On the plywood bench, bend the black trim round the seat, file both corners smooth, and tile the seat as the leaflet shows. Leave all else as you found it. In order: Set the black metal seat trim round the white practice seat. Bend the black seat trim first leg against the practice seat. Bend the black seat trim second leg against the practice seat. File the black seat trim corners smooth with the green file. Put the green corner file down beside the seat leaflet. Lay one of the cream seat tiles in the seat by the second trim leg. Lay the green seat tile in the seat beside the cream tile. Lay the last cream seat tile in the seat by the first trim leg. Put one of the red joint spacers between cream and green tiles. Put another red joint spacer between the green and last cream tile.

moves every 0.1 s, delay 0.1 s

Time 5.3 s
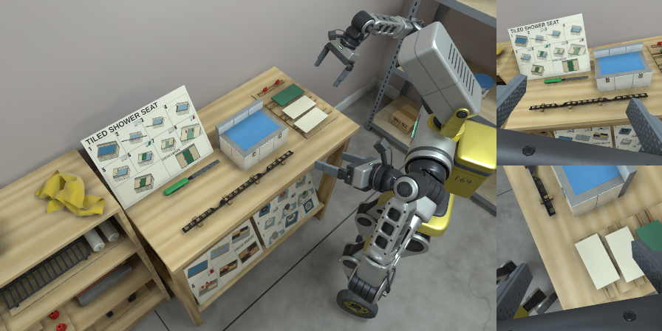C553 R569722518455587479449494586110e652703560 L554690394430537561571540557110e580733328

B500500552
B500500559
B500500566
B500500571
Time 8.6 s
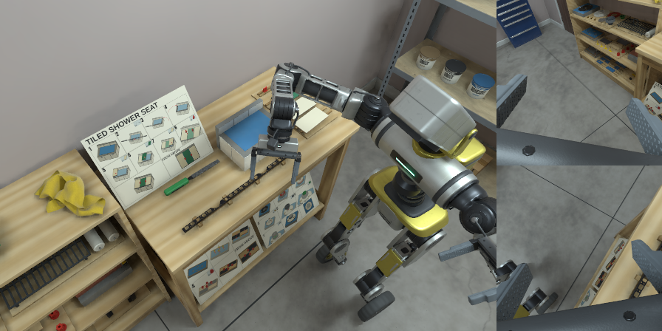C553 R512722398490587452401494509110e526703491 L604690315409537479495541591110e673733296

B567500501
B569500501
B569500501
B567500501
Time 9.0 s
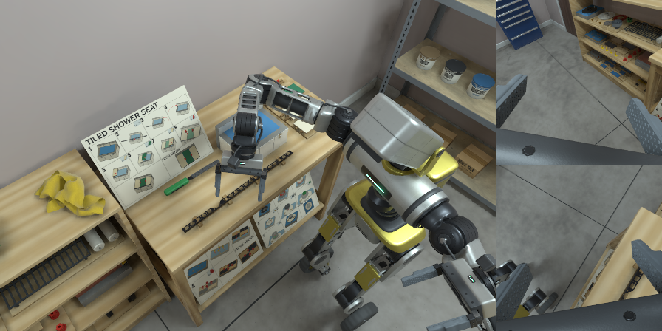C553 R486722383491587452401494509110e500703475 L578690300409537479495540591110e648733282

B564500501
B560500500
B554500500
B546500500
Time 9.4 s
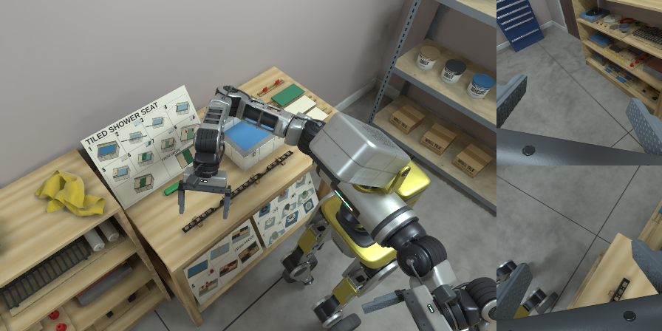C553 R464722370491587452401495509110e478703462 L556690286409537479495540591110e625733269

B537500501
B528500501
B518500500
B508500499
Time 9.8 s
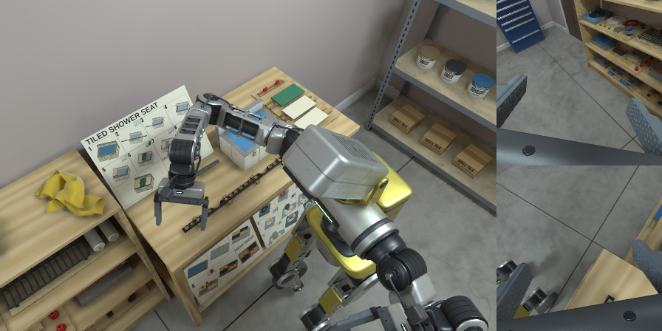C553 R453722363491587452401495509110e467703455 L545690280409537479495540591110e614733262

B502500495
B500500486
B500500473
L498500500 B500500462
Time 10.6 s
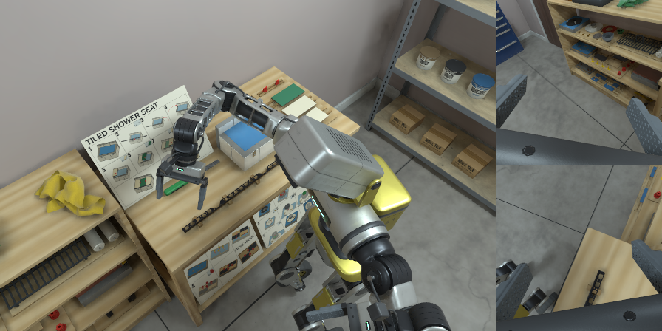C553 R451722388481587455404494529110e483703476 L524690288407537498514540590110e589733256

B501500424
B500500421
B499500420
B500500421
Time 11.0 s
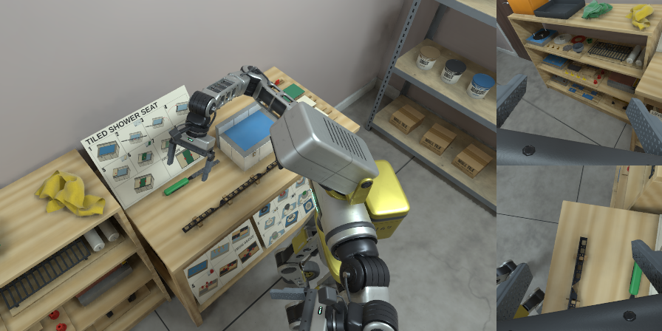C553 R455722417471587460414494550110e507703494 L503690302409537519534540585110e559733256

B500500423
B500500427
B500500433
B500500441
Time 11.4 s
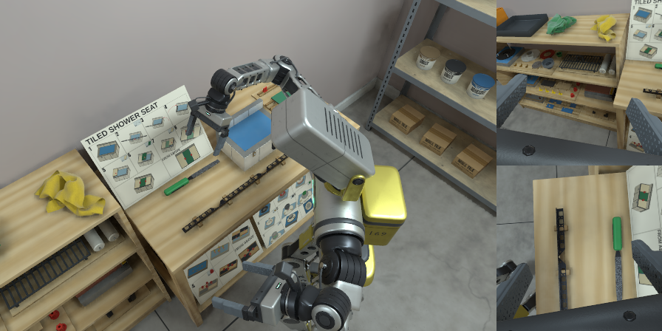C553 R465722441463587467427494568110e533703506 L487690319415537539552540575110e531732262

B500500450
L500500499 B500500460
R500500499 L501500499 B500500470
B500500482
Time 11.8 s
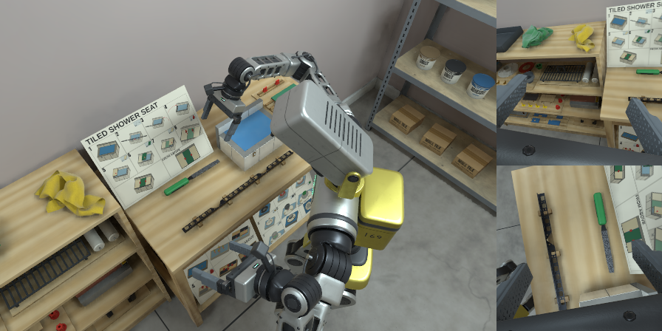C553 R473722454459587472436494576110e548703510 L480690330421537549561540568110e516733268

B500500493
R499500499 L500500499
hold
hold
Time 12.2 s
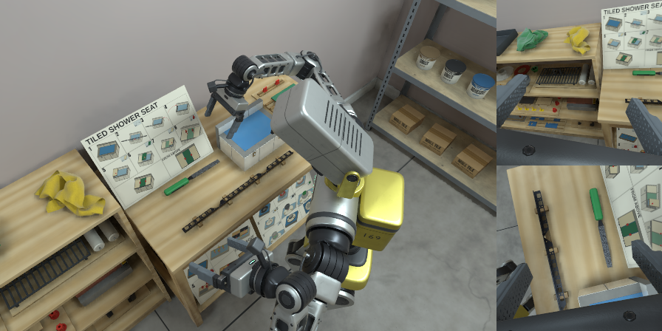C553 R474722455459587473437494577110e549703510 L479690331421537550562540567110e515733269

hold
R505512495501500498495
R510525490503499495485
R515537486505499492500
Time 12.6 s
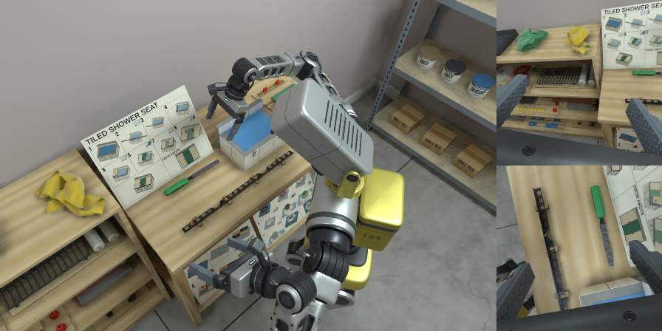C553 R476727453462589474436495577095e549704510 L479690331421537550562540567110e515733269

R518543482506499491491
R520548480506499490500
R520548481505499490491
R520547481505498490500
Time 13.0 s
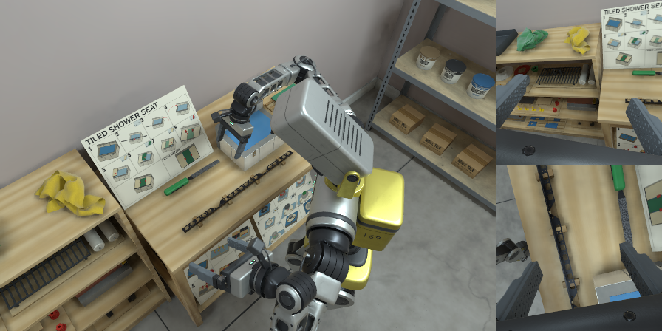C553 R484747445475595482434497575077e545708508 L479690331421537550562540567110e515733269

R520546481506498490495e483510493
R517539484505499492500e484507493
R513529488504499494500e488508494
R507516493
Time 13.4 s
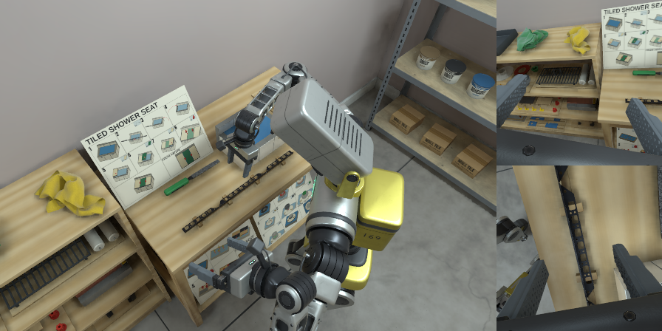C553 R492764439487599489433500574072e538712505 L479690331421537550562540567110e515733269

hold
hold
hold
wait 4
R501512501501501498483
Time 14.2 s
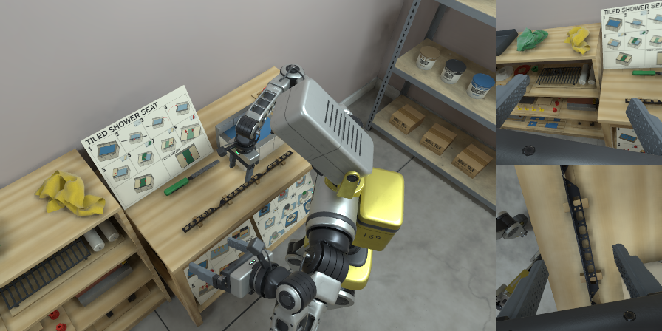C553 R492765438488599489432500574072e537713505 L479690331421537550562540567110e515733269

R503526501502501497460
R506539500503500496465
R507545500503500496485
R505541500503501497500
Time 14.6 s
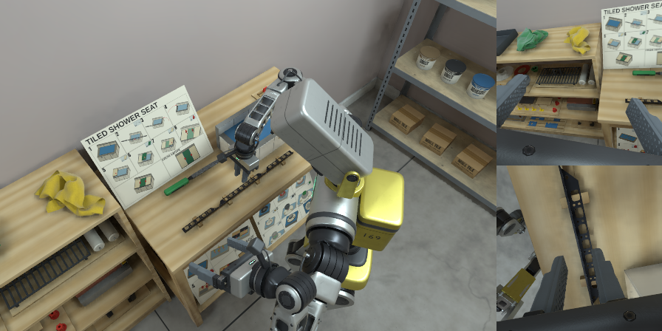C553 R494777438493599493433500574019e536720503 L479690331421537550562540567110e515733269

R503533501
R502525501501500499500
R501519500
R500510499
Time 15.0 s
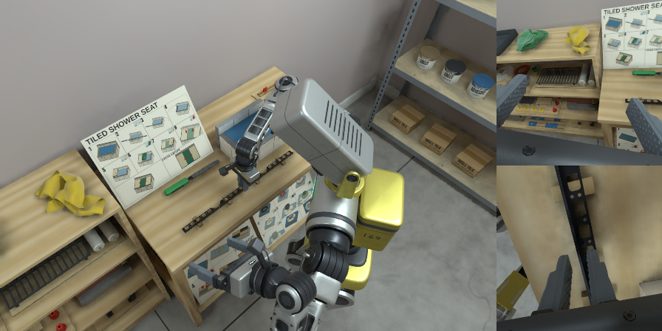C553 R495790439495600495433500575019e535725502 L479690331421537550562540567110e515733269

R500503500
hold
R500500500500500500482
hold
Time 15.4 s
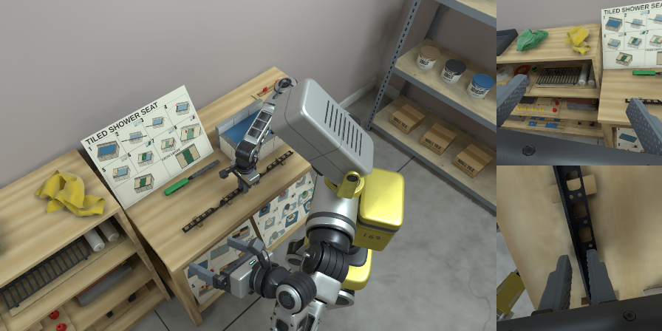C553 R495792439495600495433500575016e535725502 L479690331421537550562540567110e515733269

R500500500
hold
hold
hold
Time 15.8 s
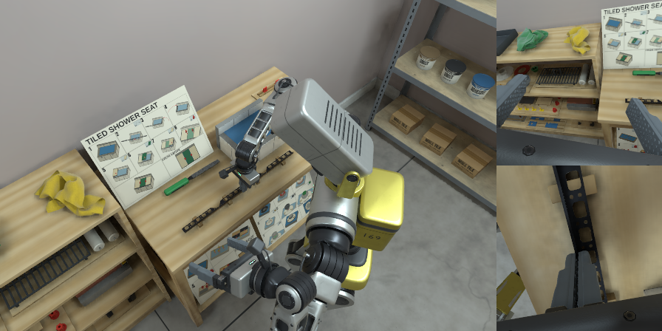C553 R495792439495600495433500575002e535725502 L479690331421537550562540567110e515733269

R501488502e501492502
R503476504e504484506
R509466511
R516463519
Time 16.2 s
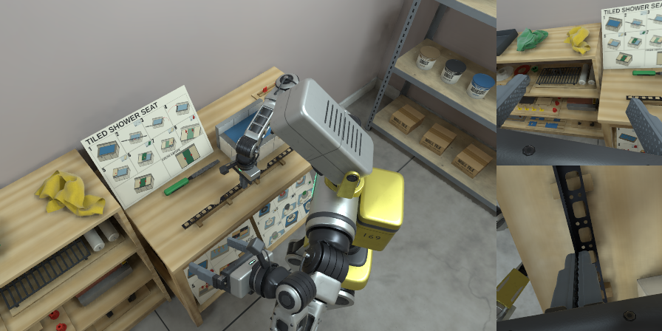C553 R497784441495600495433500575003e537720504 L479690331421537550562540567110e515733269

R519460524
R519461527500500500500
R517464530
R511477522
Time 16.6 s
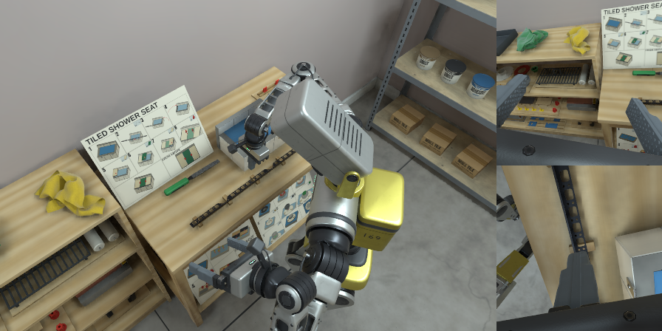C553 R504767452494600495433500575000e552713512 L479690331421537550562540567110e515733269

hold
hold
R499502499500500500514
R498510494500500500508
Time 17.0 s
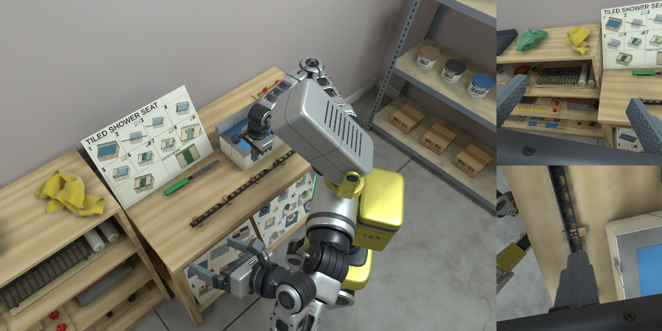C553 R505765454494600495433500575003e555712512 L479690331422537550562540567110e515733269

R497521488500500500511
R494532481
R493537479500500500504
R494535482
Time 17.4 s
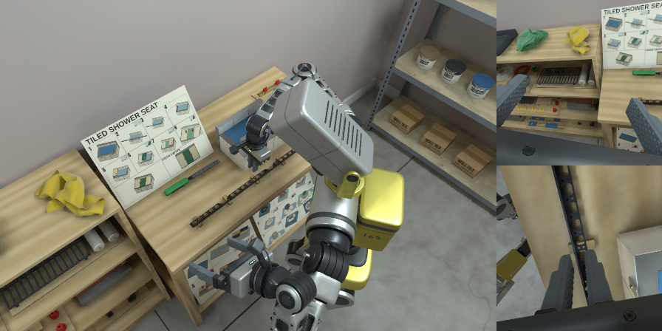C553 R503777447495600495433500574018e547718509 L479690331421537550562540567110e515733269

R496530487
R498524493
R499520498
R499518500
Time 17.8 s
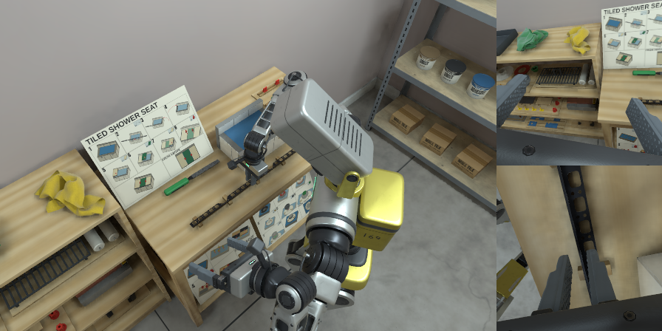C553 R502788444495600495433500575018e543723507 L479690331421537550562540567110e515733269

R500516500
R500510500
hold
hold
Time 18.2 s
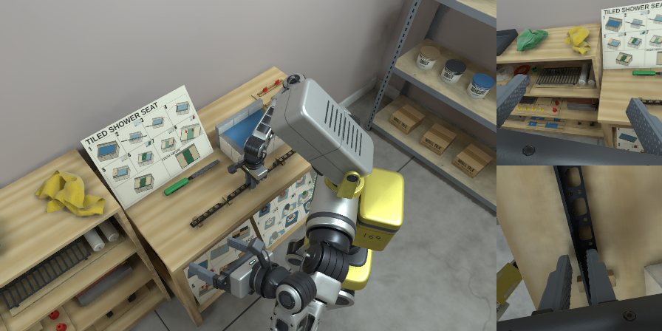C553 R502792444495600495433500574018e543725507 L479690331421537550562540567110e515733269

R500501500500500500482
hold
hold
hold
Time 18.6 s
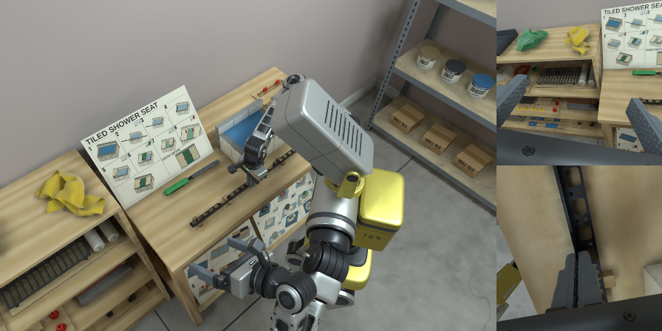C553 R502792444494600495433500575002e543725507 L479690331421537550562540567110e515733269

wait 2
R501491501
R503479503e503487503
R507469509
R512464515
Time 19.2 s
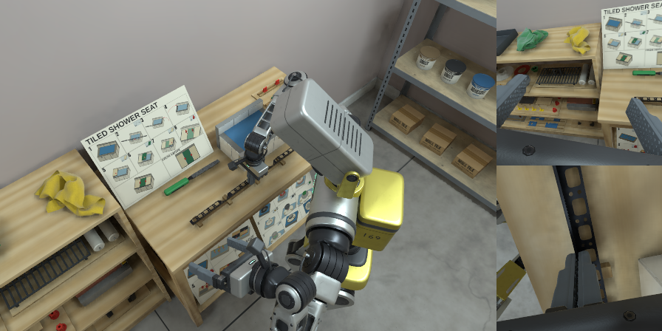C553 R503785446494600495433500574002e545721508 L479690331421537550562540567110e515733269

R515461520
R516461522
R513462525
R510464527
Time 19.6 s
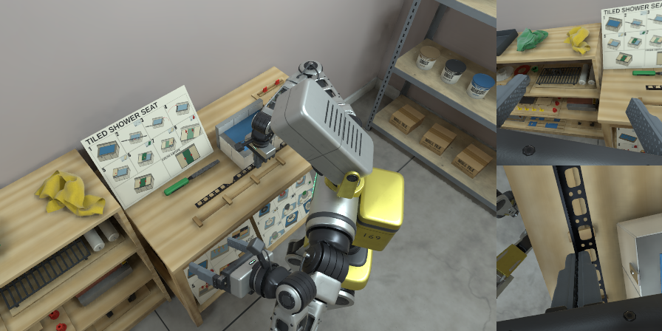C553 R509768455494600495433500575002e559713513 L479690331421537550562540567110e515733269

R507471524500499499500
R504479519
R501489511
R500496504
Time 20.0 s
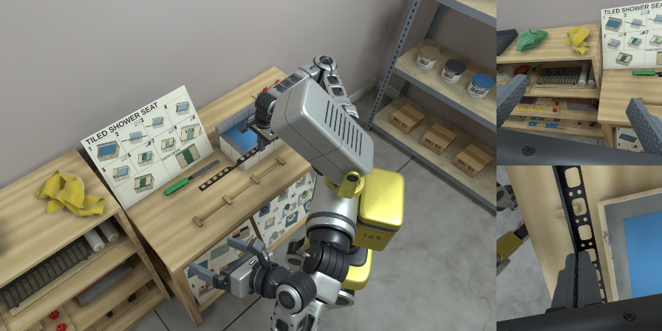C553 R511759463495600495433500574002e567711515 L479690331421537550562540567110e515733269

hold
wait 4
R500501500
hold
hold
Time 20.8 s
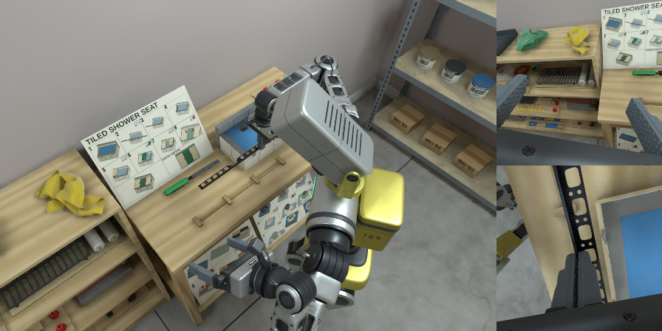C553 R511759463495600495433500574002e567711515 L479690331421537550562540567110e515733269

hold
R503504506
R506508514
R509512523
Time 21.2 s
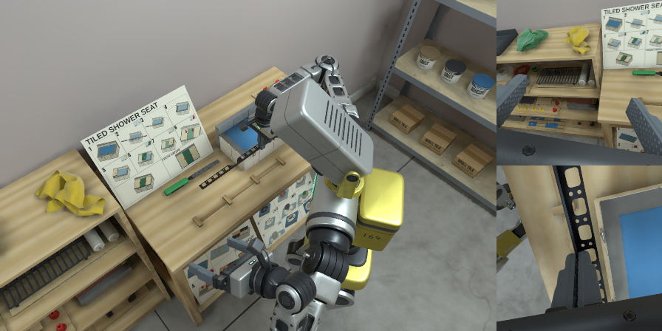C553 R512761466495600495433500574002e570711515 L479690331421537550562540567110e515733269

R511515530
R512517532
R511518530
R509517524501501500500
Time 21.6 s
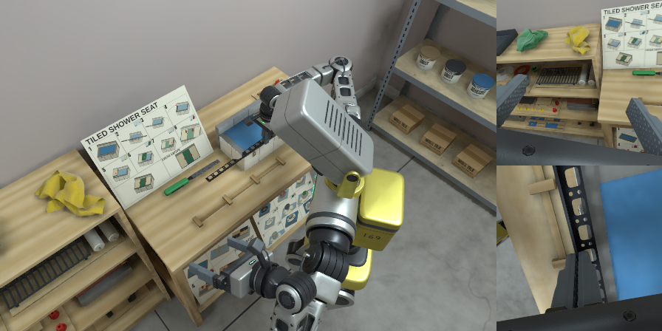C553 R517768479495600495433500574002e584712515 L479690331421537550562540567110e515733269

R506515516
R503514509
R502513503
R502508499
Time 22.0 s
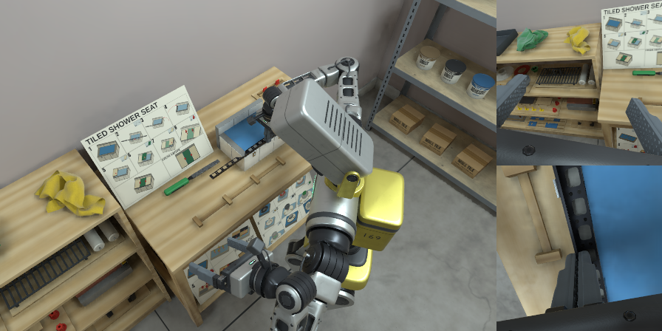C553 R519773483495600496433500574002e587712514 L479690331421537550562540567110e515733269

R502505497
hold
hold
hold
R502504498498500499515
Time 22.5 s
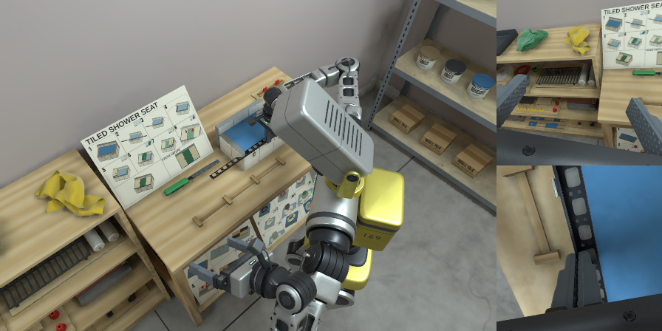C553 R519773483494600497433498574002e588712514 L479690331421537550562540567110e515733269

R501503499
hold
hold
R499502501
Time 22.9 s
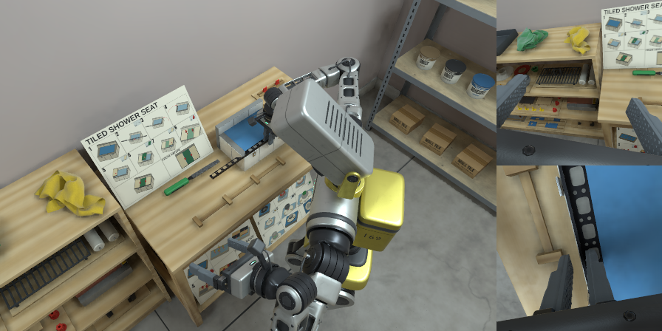C553 R519773483495600495433500574016e588712514 L479690331421537550562540567110e515733269

hold
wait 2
R499493501
R501484503500500500522
R510476510
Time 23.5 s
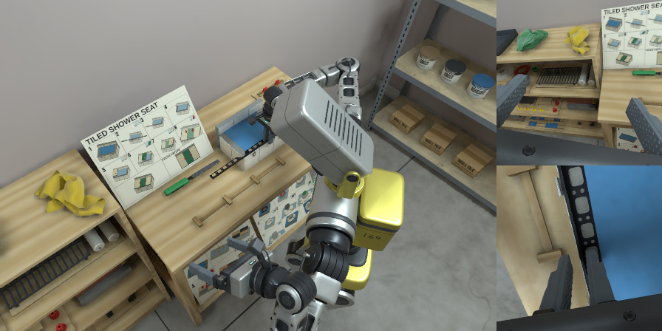C553 R519770483495600495433500574022e588712514 L479690331421537550562540567110e515733269

R520474520499500501500
R529477529499500502500e545498487
R534482534498500502500e548501482
R536485535498500502500e545503480
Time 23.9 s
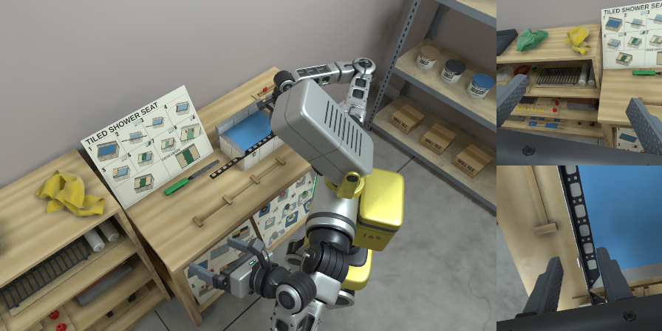C553 R530761495492599493433500575038e606711509 L479690331422537550562540567110e515733269

R535486534498500502500e539504478
R530489529
R523491522499500501500
R512495513
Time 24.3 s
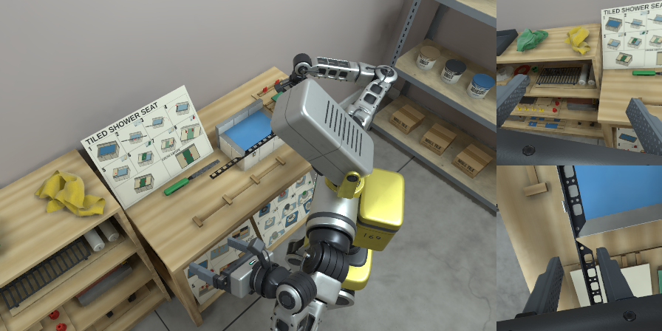C553 R543756507490599491433500574038e619712501 L479690331421537550562540567110e515733269

hold
hold
hold
R506507503505500494494
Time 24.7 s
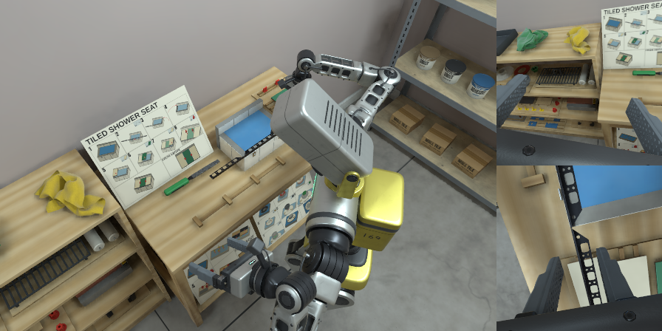C553 R544755508490599491433500574038e619712501 L479690331421537550562540567110e515733269

R512514507510500488488
R514517509512500486500
R514516509513500486494
R514516509513500486500
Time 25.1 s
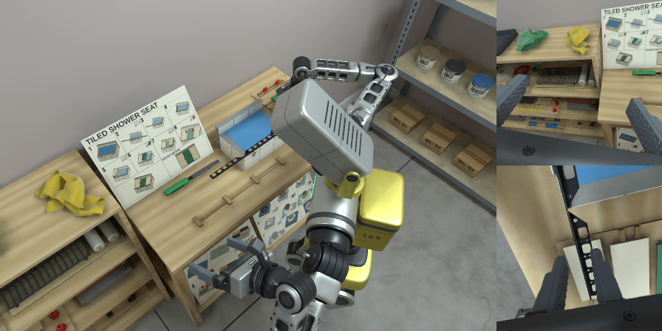C553 R549762512508599507433500574020e617710503 L479690331421537550562540567110e515733269

R514515508512500486497
R511515507509500489500
R508516505507500492500
R505517503504500495500
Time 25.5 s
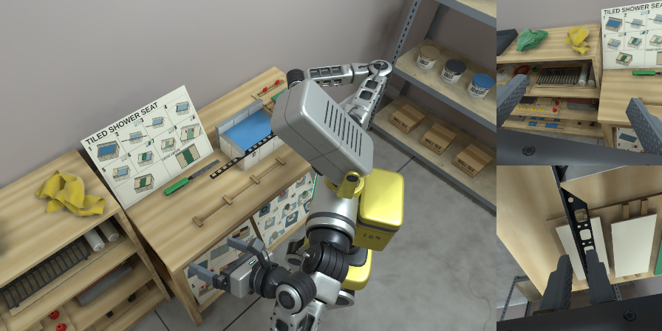C553 R554768515524595521433500575017e612708505 L479690331421537550562540567110e515733269

R502516501
R500510500
hold
hold
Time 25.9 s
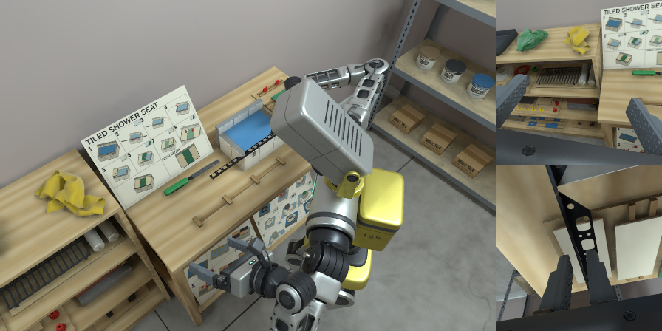C553 R554773515526594523433500575017e611708506 L479690331421537550562540567110e515733269

R500500500500500500483
hold
hold
hold
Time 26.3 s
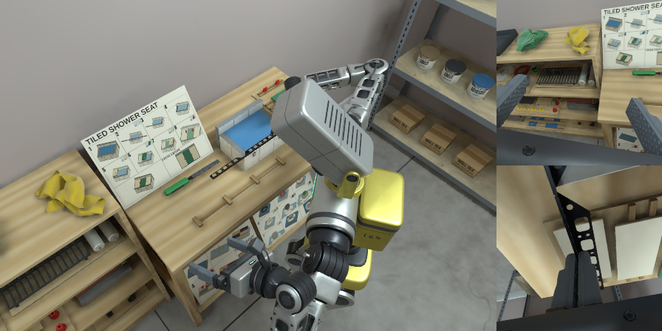C553 R554773515526594523433500575002e611708506 L479690331421537550562540567110e515733269

hold
hold
R496500504500492500500e502502500
R492500507500484500500e502502500
R491500508500480500500e500503500
